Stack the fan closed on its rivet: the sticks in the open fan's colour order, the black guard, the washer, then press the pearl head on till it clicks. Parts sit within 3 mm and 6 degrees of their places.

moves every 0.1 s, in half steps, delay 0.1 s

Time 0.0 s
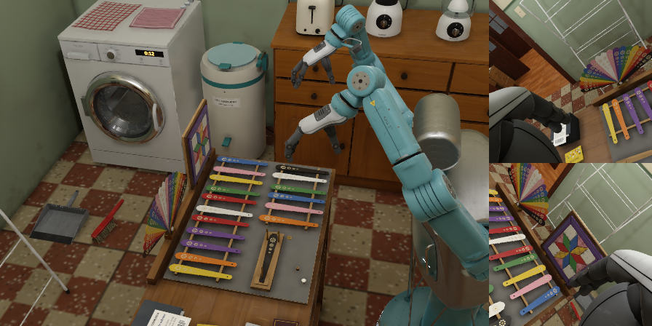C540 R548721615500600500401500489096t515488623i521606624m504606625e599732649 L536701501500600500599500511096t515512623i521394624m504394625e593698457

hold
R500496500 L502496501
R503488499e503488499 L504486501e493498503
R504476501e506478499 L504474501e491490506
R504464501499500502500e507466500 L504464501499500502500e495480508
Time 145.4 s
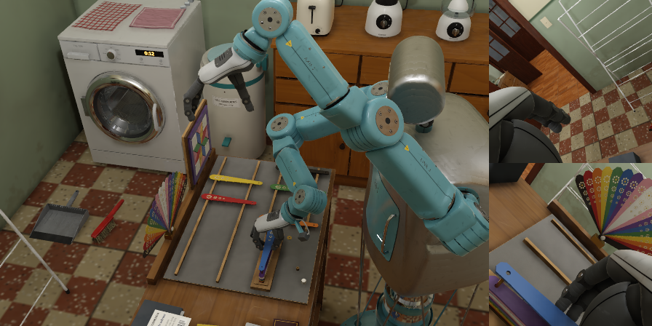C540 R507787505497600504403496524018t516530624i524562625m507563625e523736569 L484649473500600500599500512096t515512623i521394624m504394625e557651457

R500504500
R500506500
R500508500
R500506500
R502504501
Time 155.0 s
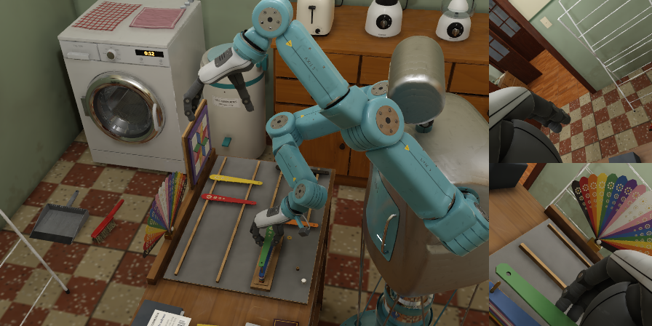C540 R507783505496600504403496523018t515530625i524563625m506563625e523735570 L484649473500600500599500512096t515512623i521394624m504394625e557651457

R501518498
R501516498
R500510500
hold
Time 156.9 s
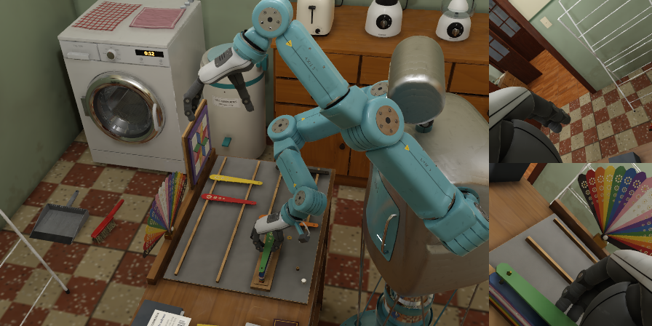C540 R507789505496600504403496522018t515530625i524563625m506563625e524738570 L484649473500600500599500512096t515512623i521394624m504394625e557651457

R502518501494500501500
R502516501
R500512500t500504499m500498499
R498508499t500501500i500499500m500499500
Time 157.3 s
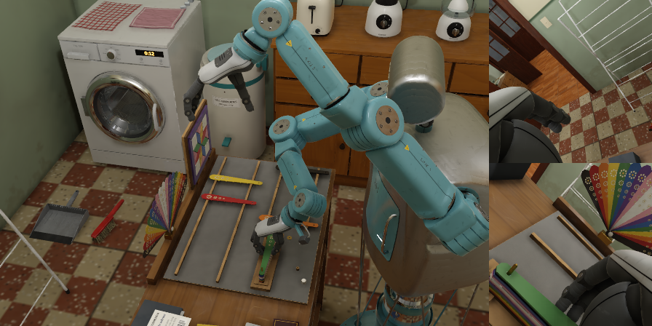C540 R507793505496600501403496522018t515530625i524563625m506563625e525740571 L484649473500600500599500512096t515512623i521394624m504394625e557651457

Rt500499500i500501500m500501500
Rt500499500i500502500m500502500
Rt500498500i500502500m500502500
Rt500497500i500503500m500503500
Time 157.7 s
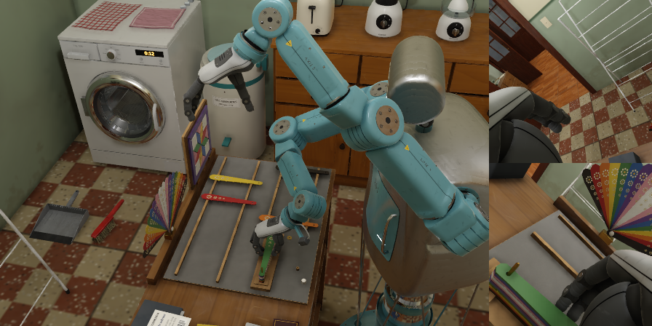C540 R507794505496600501403496522021t515528625i524564625m506565626e525740571 L484649473500600500599500512096t515512623i521394624m504394625e557651457

Rt500496500i500504500m500504500
Rt500498500m500503500
hold
hold
R499496502
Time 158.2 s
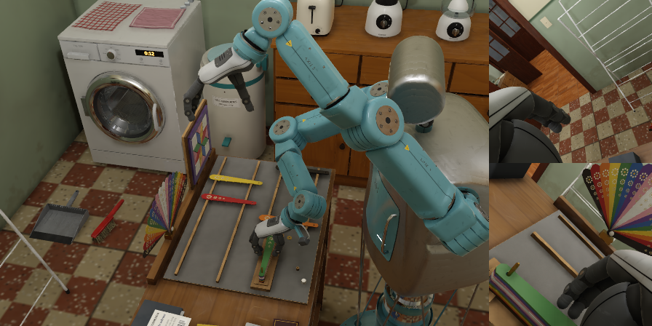C540 R507794505496600501403496522028t515525625i524568625m506569626e525740571 L484649473500600500599500512096t515512623i521394624m504394625e557651457

R501480503
R499460509500498500500e490476512
R490450537500488500500e491460549
R481452569500476500500e502450595
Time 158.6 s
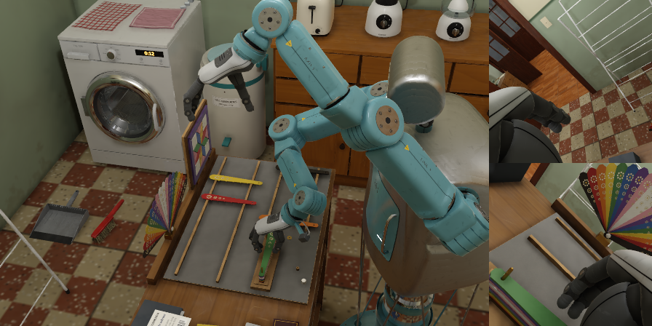C540 R507789506496600501402496522029t515525625i524568625m506569626e524738572 L484649473500600500599500512096t515512623i521394624m504394625e557651457

R475470593500456500500e528444640
R472490604499438497500e558440663
R475498603499430497500e580438658
R478500596498428499500e591440631
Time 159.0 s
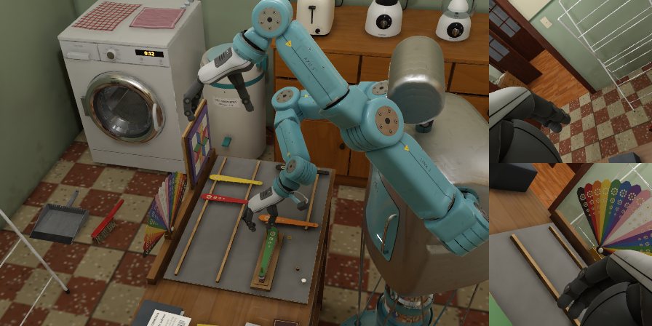C540 R502783523496600500400496492029t515525625i524568625m506569626e530727598 L484649473500600500599500512096t515512623i521394624m504394625e557651457

R479500589498428499500
R478500584498430499500
R479498572498438499500e551454546
R482498560498448499500e531462525
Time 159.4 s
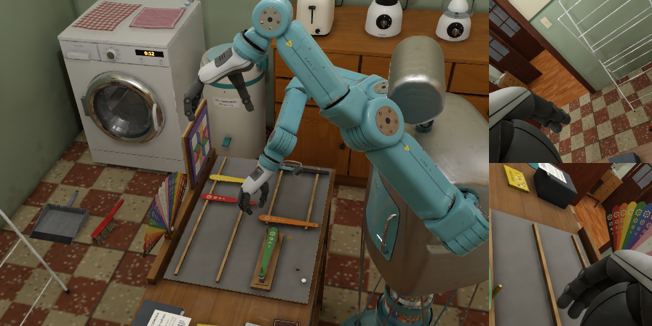C540 R498783542498600498417498444029t515525625i524568625m506569626e548715621 L484649473500600500599500512096t515512623i521394624m504394625e557651457

R484498554500454500500
R484500557500456500500
R483500558500458500500
R483500558500458500500
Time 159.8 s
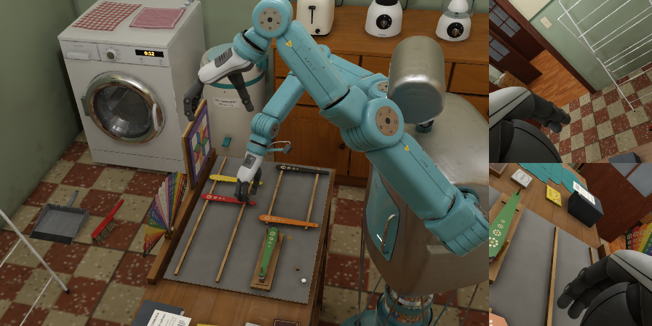C540 R494783555499600497441497419029t515525625i524568625m506569626e553710625 L484649473500600500599500512096t515512623i521394624m504394625e557651457

R483500570500454500500
R475500596498452499500
R469502616498460499500
R468508622498476499500
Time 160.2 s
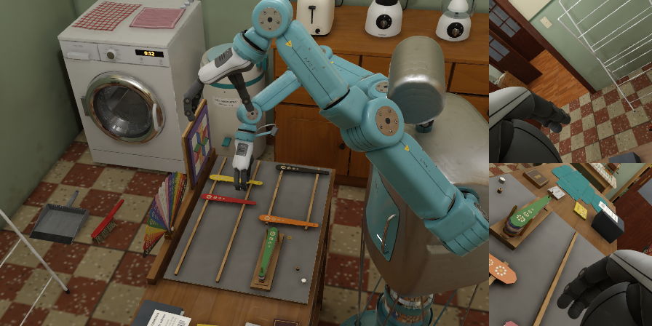C540 R490783571501600497469497405029t515525625i524568625m506569626e554711625 L484649473500600500599500512096t515512623i521394624m504394625e557651457

R472526608500492500500
R481556576
R489570543
R495560518
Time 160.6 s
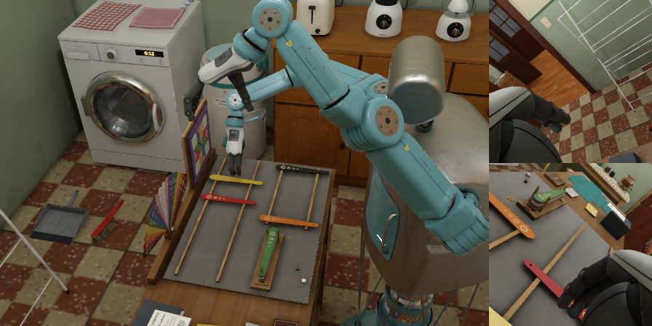C540 R485788592501600495479496402029t515525625i524568625m506569626e551716623 L484649473500600500599500512096t515512623i521394624m504394625e557651457

R497538505
R500518500
R500508500
R500502500
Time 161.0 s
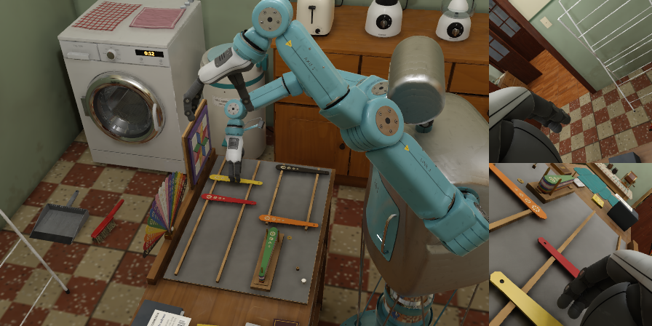C540 R484797595501600496479496402029t515525625i524568625m506569626e548720620 L484649473500600500599500512096t515512623i521394624m504394625e557651457

hold
hold
R500506500
R500514500
R500516500
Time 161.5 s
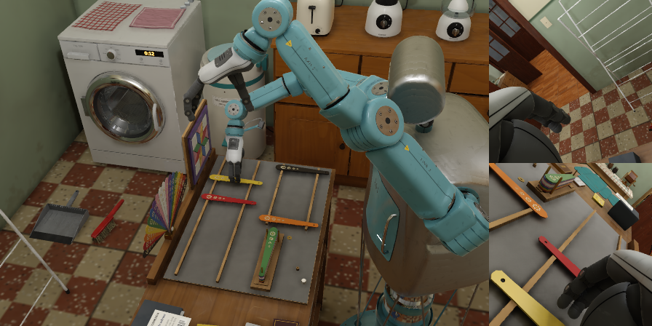C540 R484798595501600496479497402029t515525625i524568625m506569626e548721620 L484649473500600500599500512096t515512623i521394624m504394625e557651457

R500516500
R500512500
R500510500t500505500i500497500m500496500
Rt500507500i500495500m500494500
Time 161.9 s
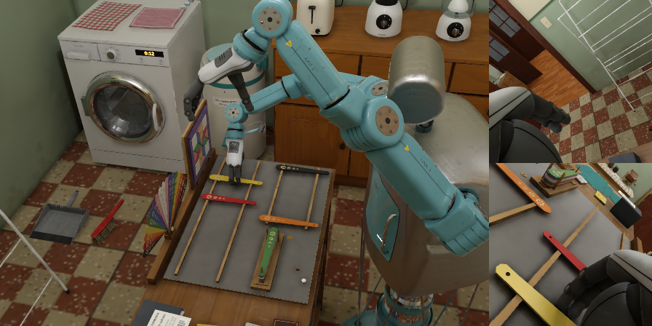C540 R484801595501600496479497402029t515525625i524568625m506569626e548722619 L484649473500600500599500512096t515512623i521394624m504394625e557651457

Rt500507500i500495500m500494500
Rt500503499i500499499m500499499
Rt500505498i500498499m500498498
hold
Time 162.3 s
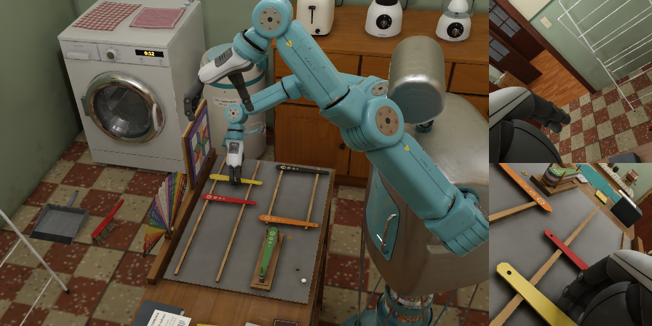C540 R484802595501600496479497402020t515530625i524564625m506564626e547723619 L484649473500600500599500512096t515512623i521394624m504394625e557651457

R500498500
R500480500i499498500
R501458498500502500500
R502430494502518501500m500498500
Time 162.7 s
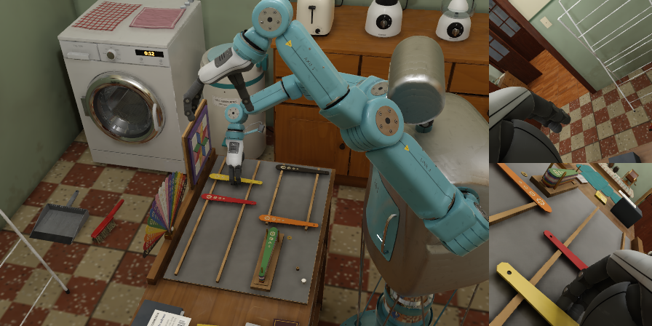C540 R484801595501600496479497402019t515531624i524564625m506564625e548722619 L484649473500600500599500512096t515512623i521394624m504394625e557651457

R505416482502536501500
R513426458502550501500
R520448434502558501500
R519470427500556500500
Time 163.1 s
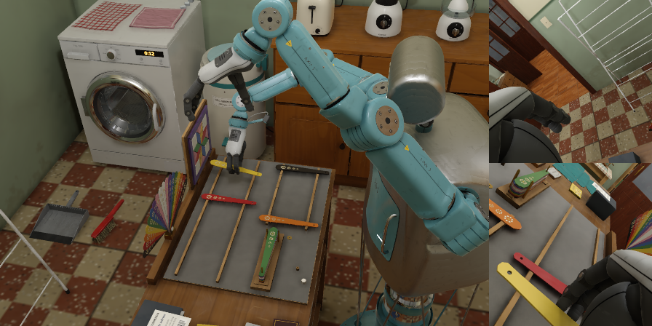C540 R485786591500600498458498409019t515531624i523564625m506564625e558714627 L484649473500600500599500512096t515512623i521394624m504394625e557651457

R518488433499550502500
R516498439499546502500e507488504
R515500441499544502500
R517500442500544500500
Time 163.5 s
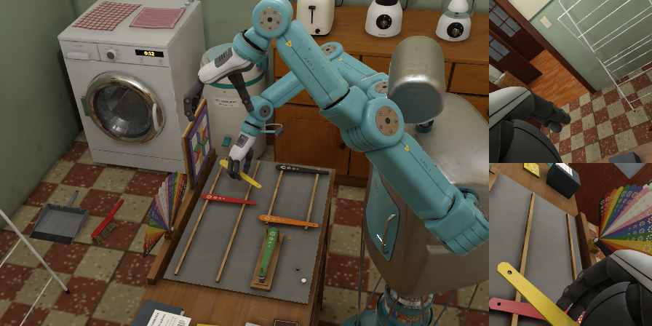C540 R489782577498600500428498431019t515531624i523564625m506564625e563710630 L484649473500600500599500512096t515512623i521394624m504394625e557651457

R516502443500546500500
R515500438502552501500
R517500427502560501500
R518500414501566503500
